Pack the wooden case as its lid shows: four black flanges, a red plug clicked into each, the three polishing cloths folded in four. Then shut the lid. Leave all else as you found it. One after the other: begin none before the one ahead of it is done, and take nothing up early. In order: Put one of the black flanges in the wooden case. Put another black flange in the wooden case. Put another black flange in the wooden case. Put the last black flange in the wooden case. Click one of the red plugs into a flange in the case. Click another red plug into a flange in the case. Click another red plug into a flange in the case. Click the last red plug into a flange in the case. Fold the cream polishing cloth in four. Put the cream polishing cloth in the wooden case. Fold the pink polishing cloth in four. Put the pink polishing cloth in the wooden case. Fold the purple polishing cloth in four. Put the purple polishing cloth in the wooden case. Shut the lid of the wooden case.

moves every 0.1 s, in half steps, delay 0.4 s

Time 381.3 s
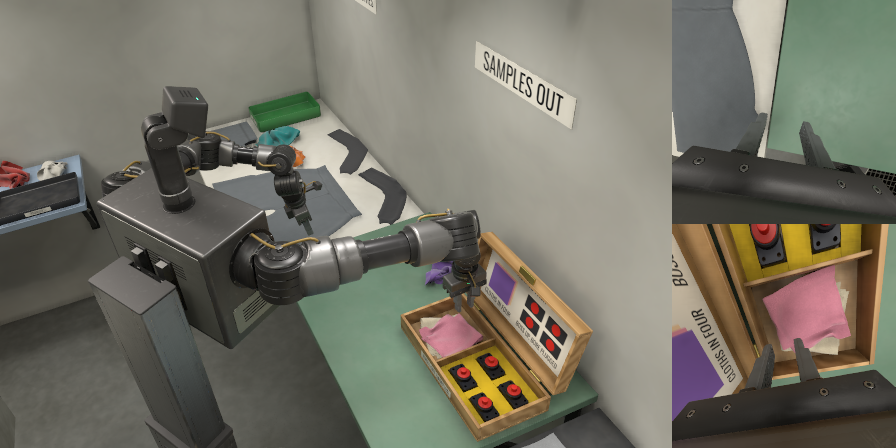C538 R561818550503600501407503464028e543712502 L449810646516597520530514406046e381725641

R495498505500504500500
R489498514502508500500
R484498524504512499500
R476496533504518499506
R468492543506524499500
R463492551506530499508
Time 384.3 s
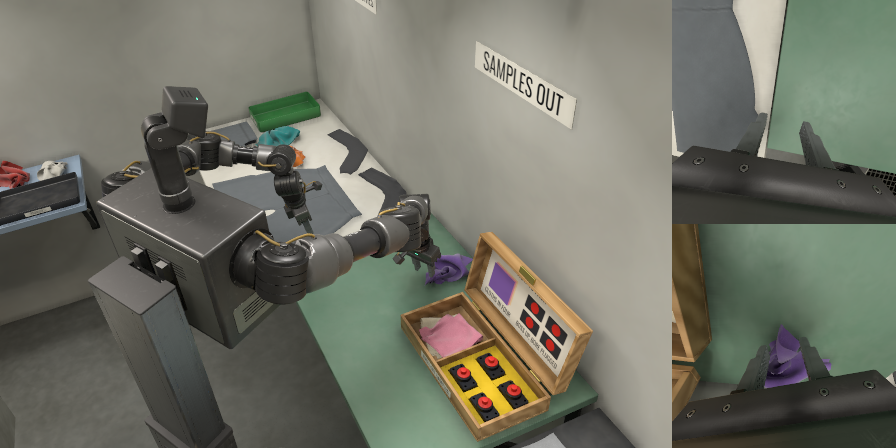C538 R540828601513598517425499566042e517732536 L449810646516597520530514406046e381725641

R506530503
R506540503498500502500
R506546503e416542545
R505540507500500500500e421544534
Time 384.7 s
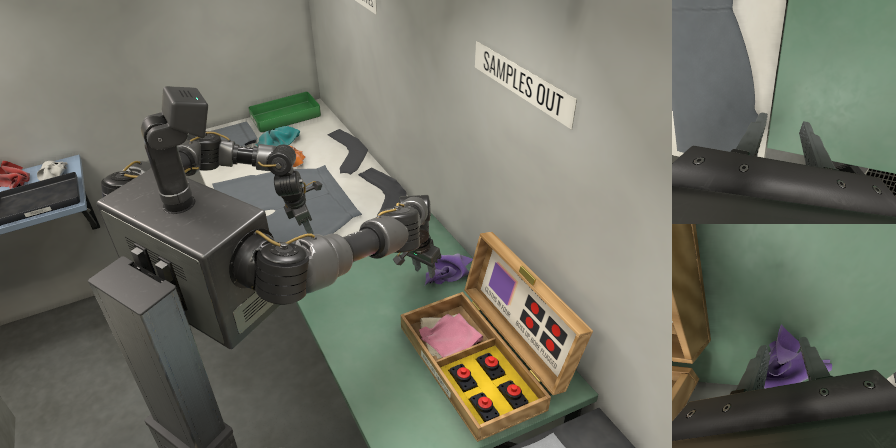C538 R540830601513598517425499566042e515733538 L449810646516597520530514406046e381725641

R507528509e449540512
R503524505
R504520501
R502514498
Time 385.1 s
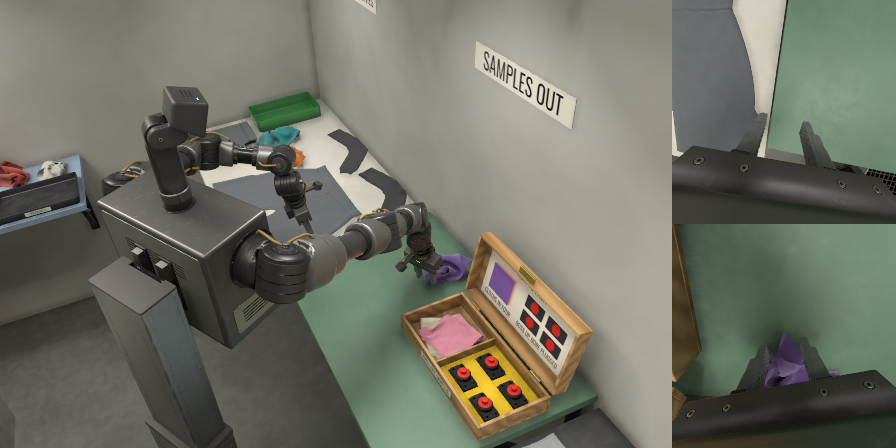C538 R542839602512598516425499566042e501741545 L449810646516597520530514406046e381725641

R500508500
R498504502e506496499
Re506494499
hold
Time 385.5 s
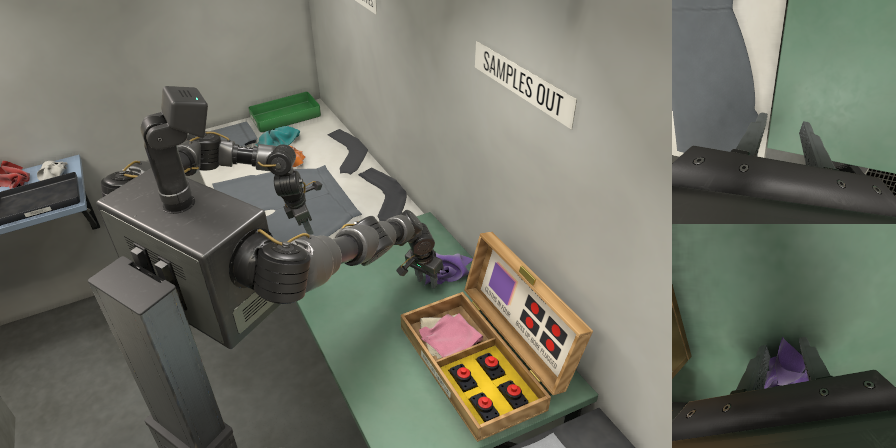C538 R542843602512598516425499566042e497746544 L449810645516597520530514406046e381725641

hold
hold
hold
R500500500500498500491
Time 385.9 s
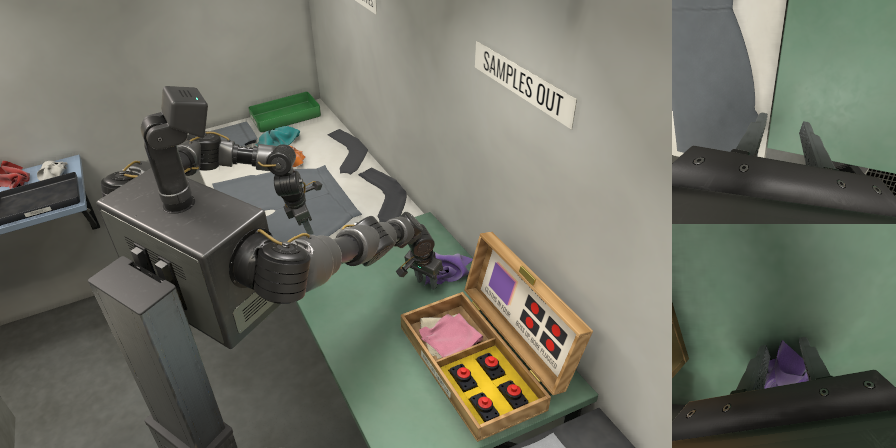C538 R542843602513598516425499566042e498746544 L449810646516597520530514406046e381725641

hold
hold
hold
R500500498500500500489
hold
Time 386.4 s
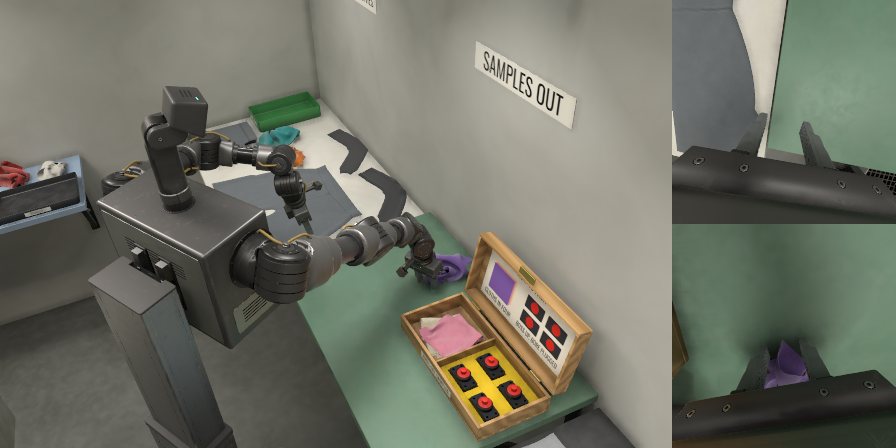C538 R542843602512598516425499566035e498746544 L449810646516597520530514406046e381725641

R500498500
hold
hold
hold
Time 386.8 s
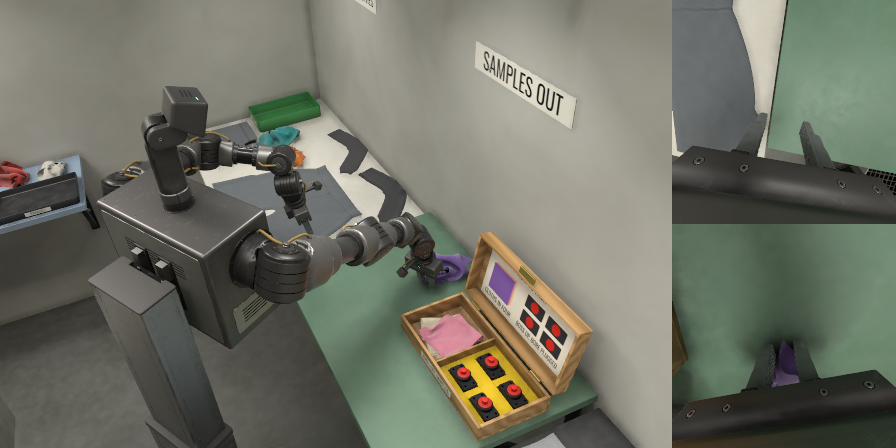C538 R542843602512598516424499566022e498746544 L449810646516597520530514406046e381725641

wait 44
R500500500500500500490
hold
hold
R500500500500500500497
hold
